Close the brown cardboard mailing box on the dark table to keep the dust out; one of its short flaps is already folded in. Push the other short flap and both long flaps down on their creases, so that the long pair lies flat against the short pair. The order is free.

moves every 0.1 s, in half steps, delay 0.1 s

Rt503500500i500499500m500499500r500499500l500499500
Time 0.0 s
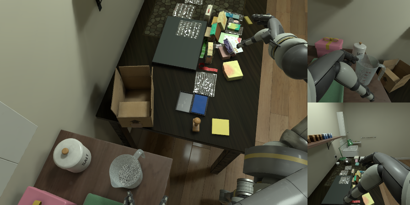C563 R560620367445565552552479583081t513490603i518589604m503590605r489590602l476588586e641636335 L487662261501561579599507493081t513510603i518411604m503410605r489410602l476412586e480680164

Rt517510501m500488501r500492501l500492504
Rt516518502i500488503m500486501r499486503l498488505
Rt513532501i502486503m499488501r497485502l497487505
Rt508530499i502485503m499486499r497485501l498487504
Rt506521498i501485501m500487499r499486500l498487502
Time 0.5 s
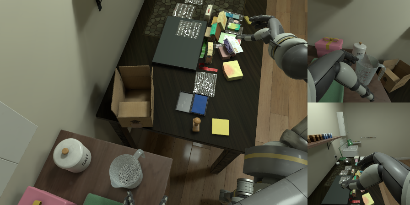C563 R560620367445565552552479583049t530514606i519576607m503575606r487575605l474574591e641636335 L487662261501561579599507493081t513510603i518411604m503410605r489410602l476412586e480680164

Rt506510497i500485500m500487498r501486499l499487502
Rt506504498i499485499m500489499r502486498l501487500
Rt507501498i499486498m500490499r502487497l503488499
Rt507500498i499486497m501490498r502487496l504489498
Rt507501498i499486496m501490498r502487495l504489497
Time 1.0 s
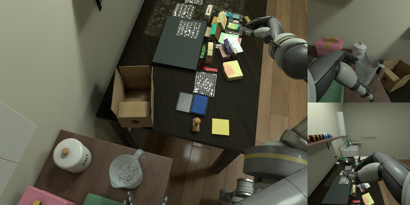C563 R560620367445565552552479583011t542529602i518551606m503554604r489550601l475552592e641636335 L487662261501561579599507493081t513510603i518411604m503410605r489410602l476412586e480680164

Rt507501497i499489496m501490497r501489495l504491497
Rt507501497i499493496m500490497r501493497l503494497
Rt507501497i499496497m500492497l502496497
R487506502501496501500t507501497m500495498
R468514505504490501500t507501497
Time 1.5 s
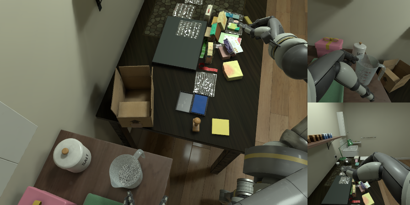C563 R559621367444565552552479583000t553530597i517538601m504540600r491539597l480541588e640636336 L487662261501561579599508493081t513510603i518411604m503410605r489410602l476412586e480680164

R439526508507484501500t506501497
R417538511510476501500t506501497
R404544513511472503500t506501496
R401546516509470503500t506501496
R403546517506470503500t506502496
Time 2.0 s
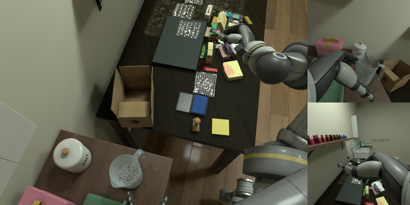C563 R538630370433560543533473590000t563532592i517538600m504539599r491539597l480541587e631640346 L487662261501561579599507493081t513510603i518411604m503410605r489410602l476412586e480680164

R404548518504468501500t505502496
R404548518504468501500t505502495
R404548521503468500500t505502495
R404550524499468499500t505502495e444544543
R406550528494470497500t505502496
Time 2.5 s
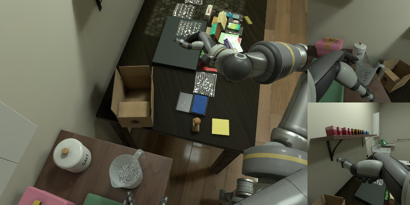C563 R512643375423560523506471595000t571535584i517538600m504539599r491539597l480541587e618649359 L487662261501561579599508493081t513510603i518411604m503410605r489410602l476412586e480680164

R406550531493470496500t505502495
R407548533491470494500t504502495e427572541
R419542535490474496500t504502495e406614542
R434536534489480495500t504502495e399630530
R441532529489484495500t505503494e408604514
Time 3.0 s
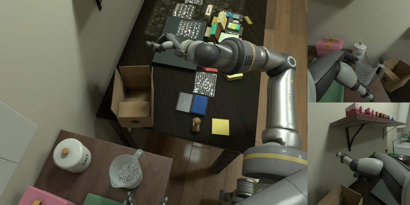C563 R489655383424564499481480596000t579538577i517538600m504539599r491539597l480541588e596673369 L487663262501561579599507493081t513510603i518411604m503410605r489410602l476412586e479680164

R440528531489484495500t506504491l502500500e417568503
R430536544484480490500t506506488e407554496
R416542555480478489500t505506488
R412546559477478486500
R419538561477482486500
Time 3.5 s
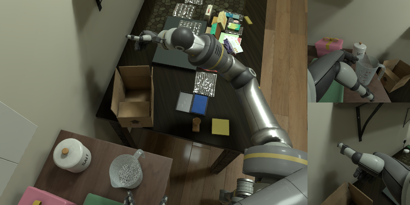C563 R472664393431568477465495593000t587545562i517538600m504539599r491539597l478542588e575685368 L487662262501561579599507493081t513510603i518411604m503410605r489410602l476412586e480680164

R429530559479486488500
R437526556481488488500
R450522549486492489500
R462516539489496492500
R481508523493498496500
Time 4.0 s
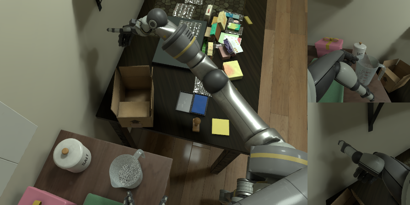C563 R455672406443570456453516587000t587546560i517538600m504539599r491539597l478542588e547677361 L487662261501561579599507493081t513510603i518411604m503410605r489410602l476412586e480680164

hold
hold
R501502504
hold
hold
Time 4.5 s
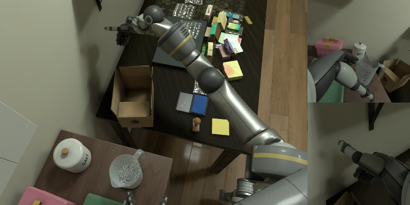C563 R454673408444569455453519586000t587546560i517538600m504539599r491539597l478542588e542672359 L487662261501561579599507493081t513510603i518411604m503410605r489410602l476412586e480680164

R503520503500496500500
R504544507500490500500
R506564508500482500500
R506570506500478500500
R506574500500478500500
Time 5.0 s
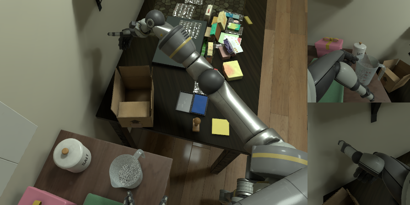C563 R455684409450570449444519580000t587546560i517538600m504539599r491539597l478542588e542675359 L487662261501561579599507493081t513510603i518411604m503410605r489410602l476412586e480680164

R506574494500478500500
R504566484500480500500
R502552475500486500500
R502530460500492500500
R502510449e535560507
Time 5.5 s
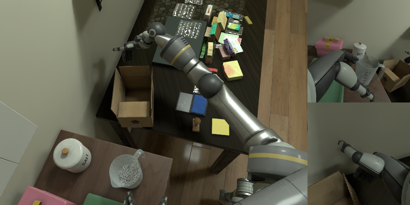C563 R456699403458570442432518571000t587546560i517538600m504539599r491539597l478542588e545685359 L487662262501561579599507493081t513510603i518411604m503410605r489410602l476412586e480680164

R500500439
R500498439
R500502439
R499508441
R499518446
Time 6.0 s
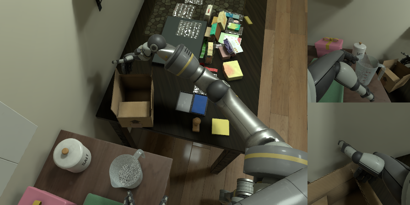C563 R456700387458570442432518571000t587546560i517538600m504539599r491539597l478542588e554697361 L487662261501561579599507492081t513510603i518411604m503410605r489410602l476412586e480680164

R499528452
R501536462
R500538472
R500532483
R500528489
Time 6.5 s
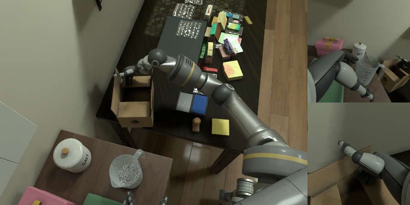C563 R456708378458570442432519571000t587546560i517538600m504539599r491539597l478542588e559702360 L487662261501561579599507493081t513510603i518411604m503410605r489410602l476412586e480680164

R500520494
R500514497
R500508500
hold
Rl504499499
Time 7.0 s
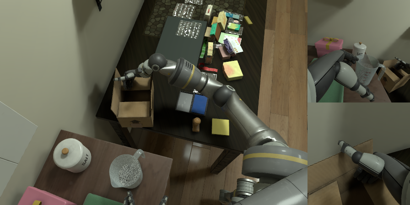C563 R456712377458569442432519571000t587546560i517538600m504539599r491539597l479542588e560704360 L487662261501561579599507493081t513510603i518411604m503410605r489410602l476412586e480680164

Rl504498498
R500498500l504497497
R506478497501500501500l504497497
R514456491503498506500l504500499
R528442488507496510500l504501501e528494511
R542440485507496513500l504502501
R554440485507496513500
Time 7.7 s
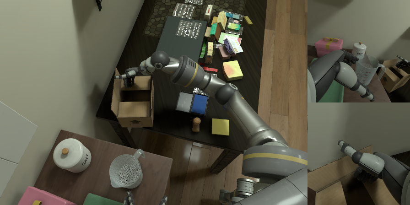C563 R460703375455569443430513570000t587546560i517538600m504539599r491539597l478541588e567703362 L487662261501561579599507492081t513510603i518411604m503410605r489410602l476412586e480680164

R562442482507496513500
R569448481507496513500
R573460479507496513500e585484510
R572476478509496511500e583496500
R569490475507496513500e573518490
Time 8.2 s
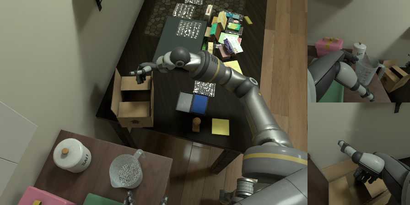C563 R476690371449568447428500569000t587546560i517538600m504539599r491539597l478542588e583699365 L487662261501561579599507492081t513510603i518411604m503410605r489410602l476412586e480680164

R563508478507496513500e559548476
R556524482507496513500e545570465
R546532484509496511500e535572458
R535538484507496510500
R515538487506496508500
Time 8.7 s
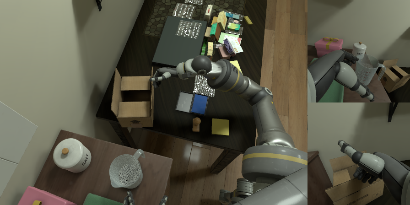C563 R492694365443566451426485566000t587546560i517538600m504539599r491539597l478542588e600714356 L487662262501561579599508492081t513510603i518411604m503410605r489410602l476412586e480680164

R494534492504498507500
R472520498
R456506499
R446498501
R443498501
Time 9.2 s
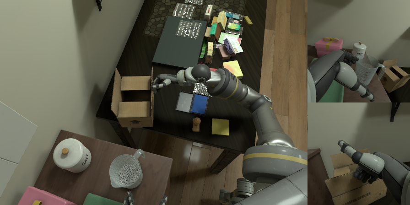C563 R487699364441565452426480564000t587546560i517538600m504539599r491539597l478542588e596715357 L487662261501561579599508493081t513510603i518411604m503410605r489410602l476412586e480680164

R445502499
R448508499e456498508
R450516499
R453526502
R463532501
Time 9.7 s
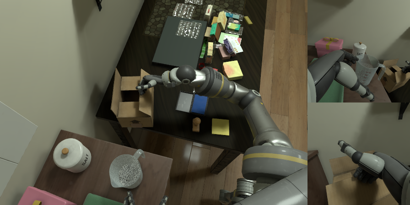C563 R473701364441565451426481564000t587546560i517538600m504539599r491539597l478542588e585714359 L487663261501561579599507493081t513510603i518411604m503410605r489410602l476412586e479680164

R472536500
R480534500
R489528500
R497520500
R499516501
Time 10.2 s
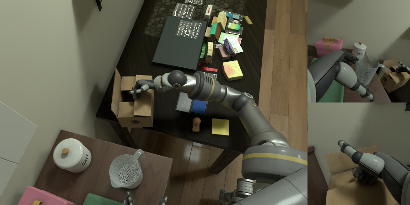C563 R467709364441564452426481564000t587546560i517538600m504539599r491539597l478542588e582717357 L487662261501561579599507493081t513510603i518411604m503410605r489410602l476412586e479680164

hold
R499506499l504499499
Rl504498499
Rl503497499
R497500497500498500500l503496499
R487484499503496500500l503496498
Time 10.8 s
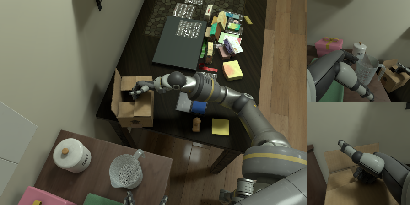C563 R467711364441565452426480564000t587546560i517538600m504539599r491539597l480541588e582717357 L487662261501561579599507493081t513510603i518411604m503410605r489410602l476412586e479680164

R473464502506496500500l503496498
R459442502510494498500l504500499e442474508
R451436502511492497500l504502500e427468507
R443436504513492496500l504503500e419464503
R438442504513492496500
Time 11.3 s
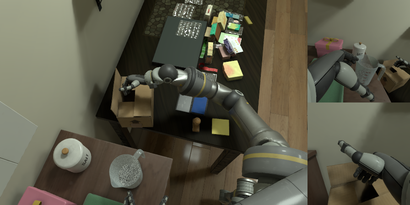C563 R456698365446570454422477558000t587546560i517538600m504539599r491539597l478541588e566710359 L487662261501561579599508493081t513510603i518411604m503410605r489410602l476412586e480680164

R436450502514492497500
R436466502514492497500
R441490504514492497500
R448510502514492497500
R460530503513492496500
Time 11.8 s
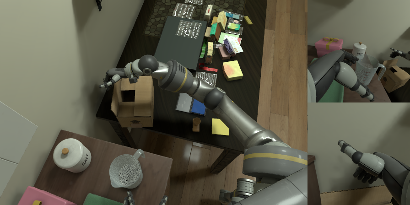C563 R441691366451577459417473549000t587546560i517538600m504539599r491539597l478542588e550703356 L487662261501561579599507493081t513510603i518411604m503410605r489410602l476412586e480680164

R473540502513492496500
R492544503511494497500
R510542501510496498500
R533526501
R551508499e550520515
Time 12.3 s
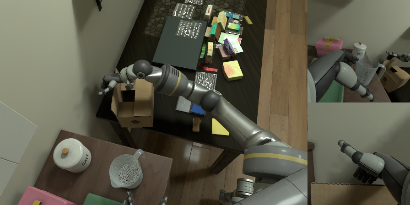C563 R440702366456582464413471541000t587546560i517538600m504539599r491539597l478542588e549704355 L487662261501561579599507493081t513510603i518411604m503410605r489410602l476412586e480680164

R559500499
R559506499
R555516501
R550528501
R540534499
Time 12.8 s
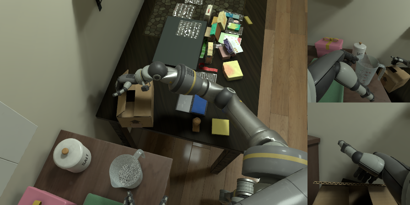C563 R453704366455582464414471541000t587546560i517538600m504539599r491539597l478542588e562707359 L487662261501561579599507492081t513510603i518411604m503410605r489410602l476412586e480680164

R528536500
R518534498
R513528501
R506520500
R503514500
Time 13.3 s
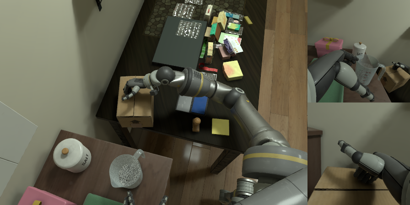C563 R459712366455582464414471541000t587546560i517538600m504539599r491539597l478542588e572710360 L487662261501561579599507493081t513510603i518411604m503410605r489410602l476412586e480680164

R500510500r500499500
Rr500499499
Rr500497499
R500510500
R500506500t497493509i501514504m500514504r498514505l502516504
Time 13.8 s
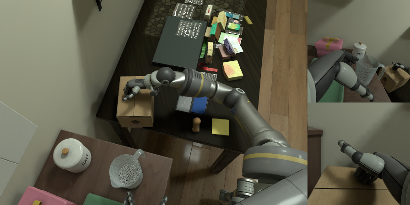C563 R459712366455582464414470541000t587546560i517538600m504539599r490539596l478542588e572710360 L487662261501561579599507493081t513510603i518411604m503410605r489410602l476412586e480680164

R501492499t484480526i501531505m500531506r498536506l501527505
R501468493t465470537i501529504r498546504l500526503
R504440482t443467533i500525501m500523502r501534499l500519498e490484507
R509420470t442471519i500517500m500517500r501514499l500513496e489478509
R515414456t460479506i500514500m500515500r501504501l500512495e490474510
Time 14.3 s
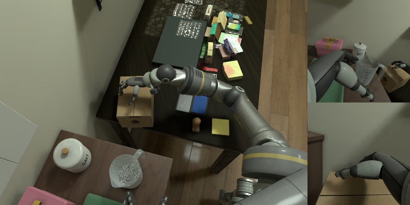C563 R460702362456582464414471541057t532507605i518577606m503576606r489585601l477575591e571707361 L487662261501561579599507493081t513510603i518411604m503410605r489410602l476412586e480680164

R519412443t484484499i500509499m500513499r500504501
R523418430t494489497i500507498r500505501l499510495
R524426423m500505500r500503500l499508496
R524438423t498497499r500501500l499505497
R523448428l500504498
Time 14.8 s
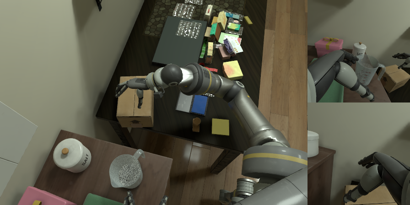C563 R466681344455582464414471541081t513490603i518585606m503590605r489590602l477585587e568700363 L487662261501561579599507493081t513510603i518411604m503410605r489410602l476412586e480680164

R516462443
R511476460
R505490480
hold
hold
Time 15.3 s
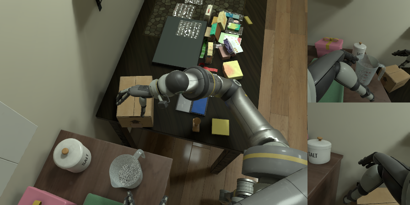C563 R469675335455582464414471541081t513490603i518585605m503590605r489590602l477588586e565698363 L487662261501561579599507493081t513510603i518411604m503410605r489410602l476412586e480680164

R500500500
hold
hold
hold
hold
